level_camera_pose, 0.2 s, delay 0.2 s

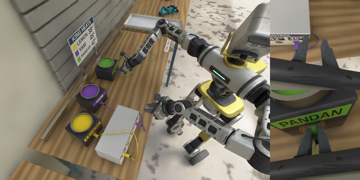R -126 794 838, -70 70 17, 23 0 97, 13. L 68 674 435, -62 66 41, 55 0 84, 27. Base. Camera 1662, 0 77 64, 100 0 0
R469698460430570517523500597013 L517668359438566541555500584027 B500500500

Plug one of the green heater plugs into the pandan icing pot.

R469699460430570517523500597026
